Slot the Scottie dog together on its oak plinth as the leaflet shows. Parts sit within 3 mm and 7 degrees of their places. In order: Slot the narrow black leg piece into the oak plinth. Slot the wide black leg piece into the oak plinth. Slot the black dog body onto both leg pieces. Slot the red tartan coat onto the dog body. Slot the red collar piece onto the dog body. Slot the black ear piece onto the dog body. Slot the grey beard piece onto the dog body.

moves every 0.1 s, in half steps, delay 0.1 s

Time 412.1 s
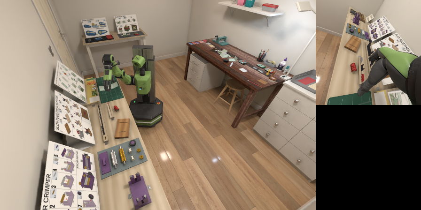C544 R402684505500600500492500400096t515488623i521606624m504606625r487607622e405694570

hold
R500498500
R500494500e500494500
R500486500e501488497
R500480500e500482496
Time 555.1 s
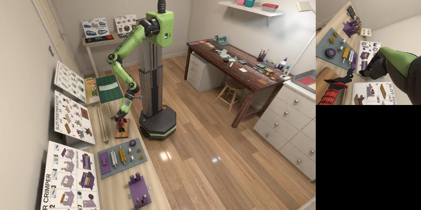C544 R437684415442580481508482402000t515540624i517553626m507545563r490543556e420626505

R499470522499510509500
R497480522499512504500
R498502518502512499500t504510497
R501510508
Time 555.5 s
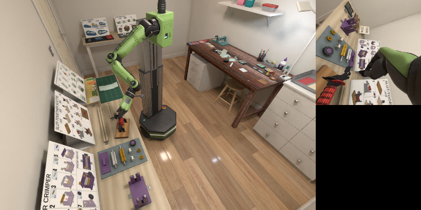C544 R437680418439578484503482402000t515540624i517553626m507545563r490543556e420625504

hold
hold
hold
hold
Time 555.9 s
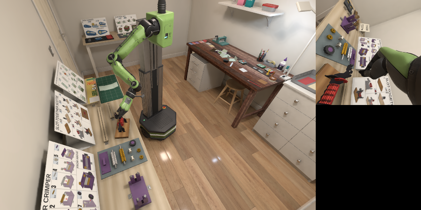C544 R437681419439578486500483401000t516540624i517553626m507545563r490543556e420626505

hold
hold
R499510496502498499500
R496522495503496497500
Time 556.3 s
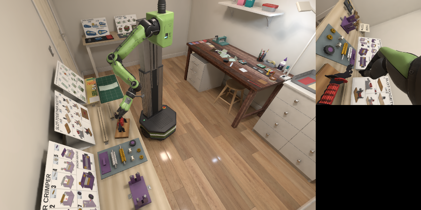C544 R437681419439578486500483401000t516540624i517553626m507545563r490543556e420626505

R496534495504496494500
R498538494504498492500
R499526496
hold
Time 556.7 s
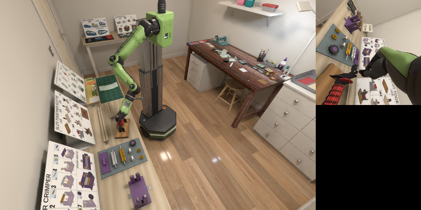C544 R436689417443581487501486401000t516540624i517553626m507545563r490543556e422630506

hold
hold
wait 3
R500508500500494500500
R498514501500488500500
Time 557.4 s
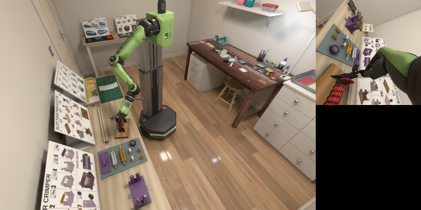C544 R436689417443581487502486401000t516540624i517553626m507545563r490543556e422630506

R498516501502490499500
R498514501t502510497
R500512500501498497500
R502512499501500497500
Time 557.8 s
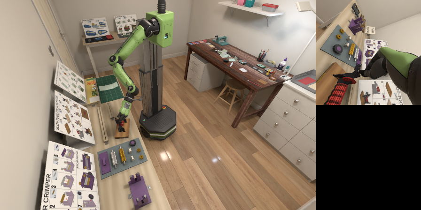C544 R436692417444582485507487401000t516540624i517553626m507545563r490543556e422630507

R501514502
R501512502502500499500
R500510500502500499500
R500508500
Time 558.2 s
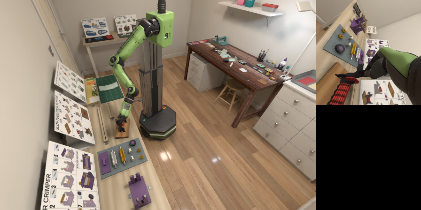C544 R436695417445582486507488401000t516540624i517553626m507545563r490543556e423632508

R500506500
R500506500
R502506499500500500500
R502506499
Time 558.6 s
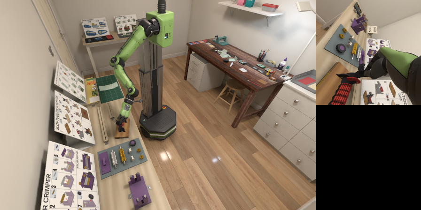C544 R436696417445583487507489401000t516540624i517553626m507545563r490543556e423633508

R500504500500500500500
hold
hold
hold
hold
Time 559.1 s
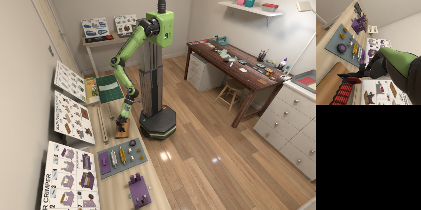C544 R436697417446583487507489401000t516540624i517553626m507545563r490543556e424634508

R500502500500498500500
R501506502
R501508502
R500508500502500499500
hold
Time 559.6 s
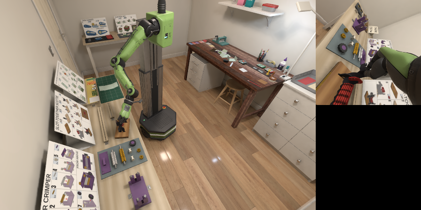C544 R436698417446583487508489401000t516540624i517553626m507545563r490543556e424634508

hold
hold
hold
Rt501505498i500495498
Rt500499500i500499500
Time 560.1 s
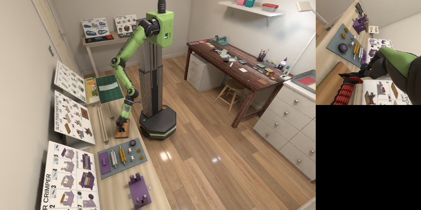C544 R436699417446583487508490401000t516540624i517553626m507545563r490543556e424635508

Rt500498500i500501500
Rt500497500i500503500
Rt501497500i500504500
Rt500495500i499506500m500500502r500499503
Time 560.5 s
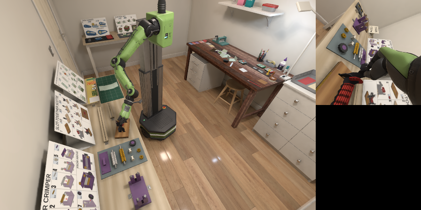C544 R436699417446583487508490401000t515537624i517555626m507545563r490543556e424635508

Rt500497500m500500504r500498506
Rm500499504r500498508
Rm500499507
Rm500500504r500499504
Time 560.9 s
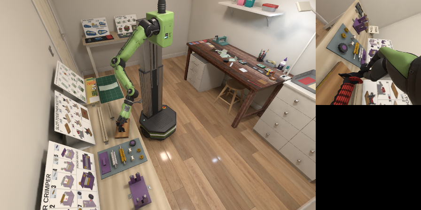C544 R436699417446583487508490401004t516533624i516560626m507545567r490541561e424635508

Rm499501504
Rm499500502r500500502
Rm500500502
Rm500500502
Rm500500502
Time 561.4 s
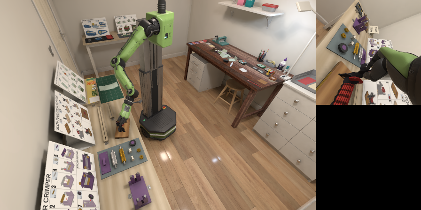C544 R436699417446583487508490401004t516533624i516560626m506544572r490540566e424635508

R501492502498500501500
R503478501497500503500
R500462500499500509500
R500450500498498513500
R496450499497490516500
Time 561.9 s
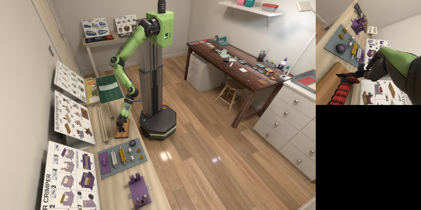C544 R435694417444582486508489401004t516533624i516560626m506544574r490540566e423632508

R489464498500478519500
R484480495505470520500
R487488492505468520500
R490490489505466515500
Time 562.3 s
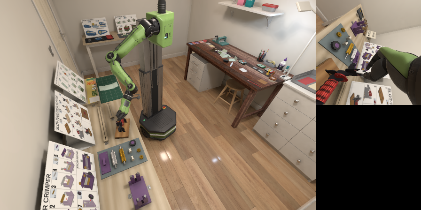C544 R433686416436574478523491403004t516533624i516560626m506544574r490540566e418623506

R494494487505466515500
R495496485506464513500
R495500485506464511500
R494500483508464510500
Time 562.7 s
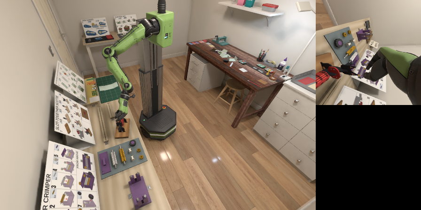C544 R431684413436568464547498412004t516533624i516560626m506544574r490540566e414614504

R494504483507464508500
R492504482509464508500
R490506484508464506500
R487506487508462504500
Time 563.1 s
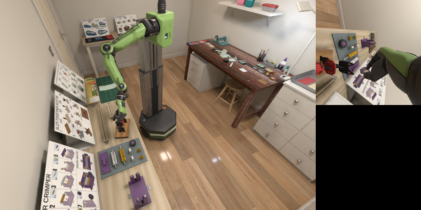C544 R431685409441566453566505425004t516533624i516560626m506544574r490540566e413607502

R485506493508464504500
R482506496509462501500
R477506501508462499500
R473506509508462499500
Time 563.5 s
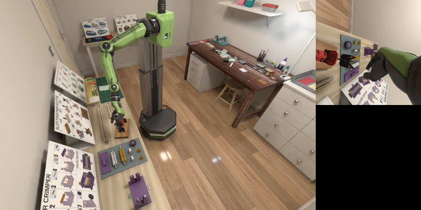C544 R428686406453567443583512446004t516533624i516560626m506544574r490540566e413604500

R472506516508464499500
R469506525508464497500
R465504535505462496500
R460506550504462494500
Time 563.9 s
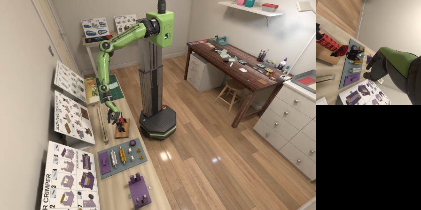C544 R422688409472571436596514474004t516533624i516560626m506544574r490540566e413603500

R459506560504462494500
R457508574504462492500
R457508584503464490500
R456510595501466489500
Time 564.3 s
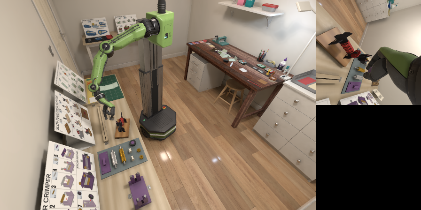C544 R414689421494574433599510502004t516533624i516560626m506544574r490540566e411606504

R459508603499466490500
R461506608498468488500
R466504611498472488500
R470504610496474489500
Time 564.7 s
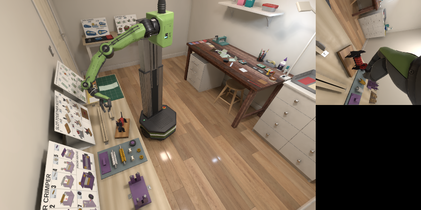C544 R406691442516573434596502526004t516533624i516560626m506544574r490540566e409611511

R472502611495476487500
R478498596495482487500
R485498573497488491500
R493498542496492495500
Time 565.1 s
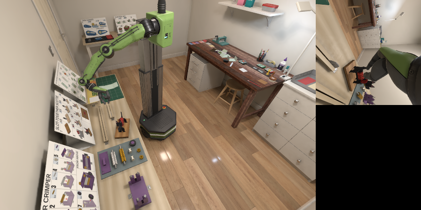C544 R401692462532569435591496540004t516533624i516560626m506544574r490540566e406615519

R499498517
hold
hold
R500500500
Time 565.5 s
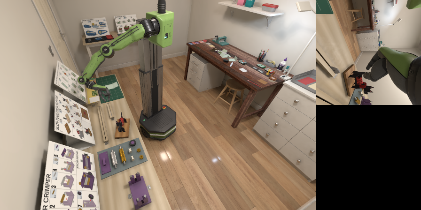C544 R399691469537566435589494545004t516533624i516560626m506544574r490540566e405616521

R500508500e500508500
R500522500e500522500
R500538500e500536500
R500550500e500544500
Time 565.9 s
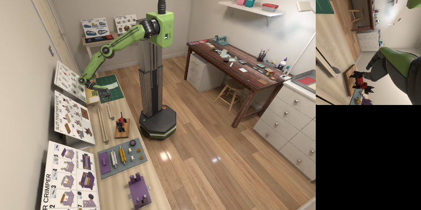C544 R399692469537567435589494545004t516533624i516560626m506544574r490540566e405618521

R500560500e499548503
R500556500e499548503
R499548498e500546500
R499544498e499544498
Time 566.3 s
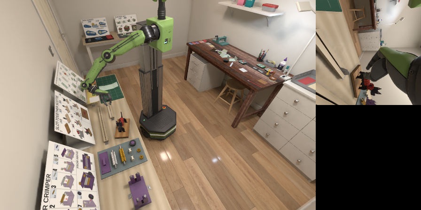C544 R399704469536567435590495544004t516533624i516560626m506544574r490540566e405628522

R499548498e500544500
R497548499e500544500
R497542499e499544498
R497528499e501536496
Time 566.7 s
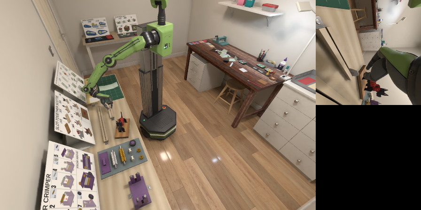C544 R399714469536567435590495544004t516533624i516560626m506544574r490540566e405638521

hold
hold
hold
hold
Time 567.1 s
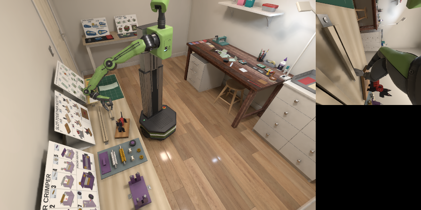C544 R399718469537567435589494545004t516533624i516560626m506544574r490540566e405643521

hold
hold
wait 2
R501516502499504504500t499497500i499503500
R501534502499508509500
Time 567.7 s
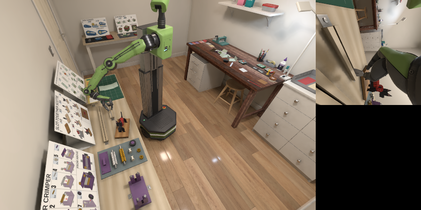C544 R399718469537567435589494545004t516533624i516560626m506544574r490540566e405642521

R503542501497510510500
R503540501497510510500t500499500
R503524501
R500508500
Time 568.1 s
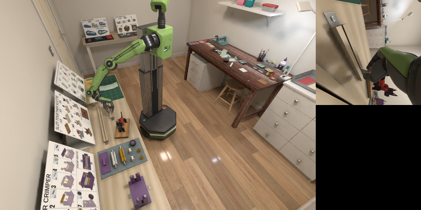C544 R399725469529568432592500539008t515531624i515563626m506544574r490540566e405644524

hold
R500500500
Rt500504500i501495500
Rt500505500i501494500
Rt500505500i501494500
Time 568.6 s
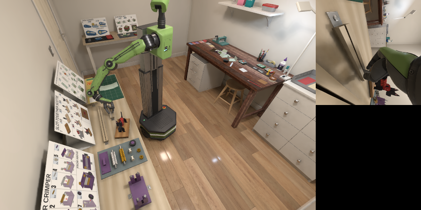C544 R399727469528568432592501538007t515531624i515562626m506544574r490540566e405645524

Rt500505500i500494500
Rt500504500i500494500
Rt500505500i501494499
Rt500505500
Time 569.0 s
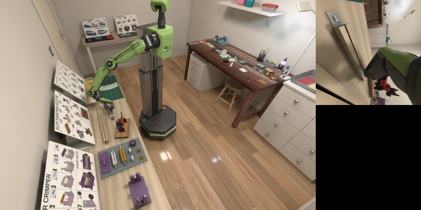C544 R399727469528568432592501538000t515538625i516554626m506544574r490540566e405645524

R500496500t500503499i501495499
R500490500501498497500t501507497i502491497m500499498r500500498
R499482498501496496500t501510496i502487496m500500497r500500497
R500476500500494494500m500500497
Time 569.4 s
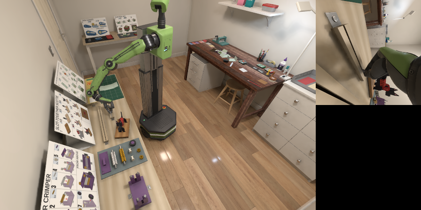C544 R399725469529568432592500539000t515539624i517553626m506544573r490540565e405644524

R498474501500494494500m500500497r500500497
R498476501498494494500m500500497r500500497
R500486500m500500497
Rm500500497r500500497
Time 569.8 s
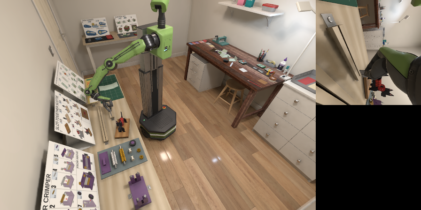C544 R399720469534566433590496543000t515539624i517552626m506544569r490541561e405644522

hold
Rm500500497r500501497
hold
Rt502510496m500500497r500501498
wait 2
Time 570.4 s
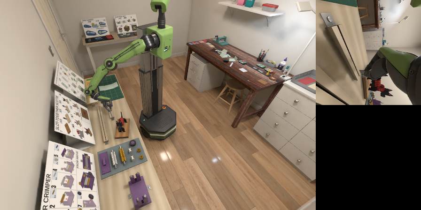C544 R399720469535566433590496543000t515539624i517551626m506544564r490542557e405644522

R500500477499502504500m500501499r500501499
R500500451496504512500
R503498421492506520500
R503496402489510523500
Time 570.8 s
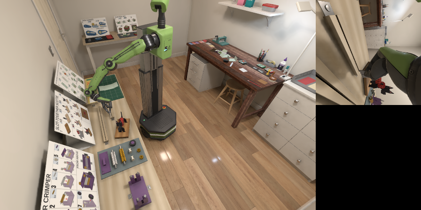C544 R399720464531566432591500542000t515538624i517551626m506545563r490543556e406643520

R505492391488512525500
R505488391488514525500
R507484390487516523500
R508480392484520522500
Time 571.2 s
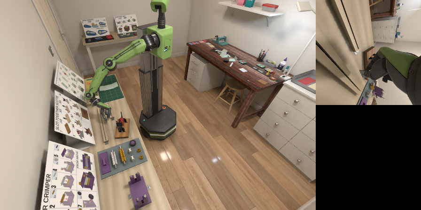C544 R399718440512564424592522532000t515538624i517551626m506545563r490543556e408638512

R510474393484522520500
R513470394486526520500
R516466397485528518500
R518462403484532514500
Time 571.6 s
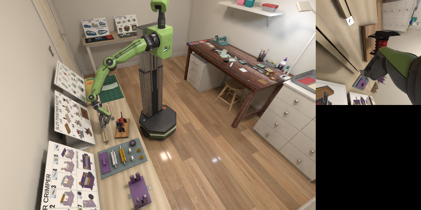C544 R401713420493557418592536517000t515538624i517551626m506545563r490543556e411634505

R518460411484534510500t503511497i501491497
R520458421483534506500
R522458433484534501500
R523460444485534499500
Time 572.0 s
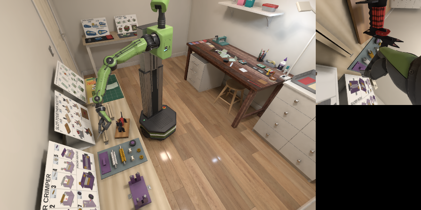C544 R404703399467544417589543488000t515538624i517551626m506545563r490543556e413630500

R524462452484534497500
R523464463485534494500
R523466469487534492500
R524466477486534490500
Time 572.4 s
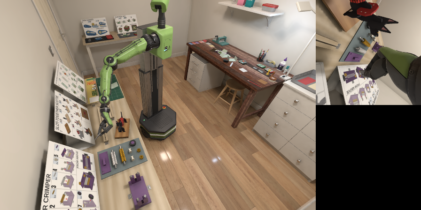C544 R408695390448538423584538462000t515539624i517551626m506545563r490543556e415628498

R526470483485534488500
R526472489487532486500
R528474495486530484500
R527474499486530484500
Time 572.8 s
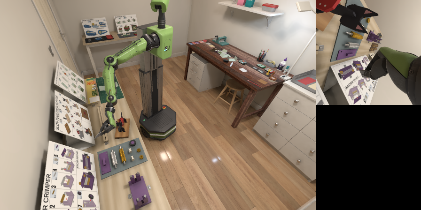C544 R413689388434536434575525439000t515539624i517551626m506545563r490543556e416628496

R527480506488530483500
R528482507487530481500
R531482511487528481500
R532484514487528479500
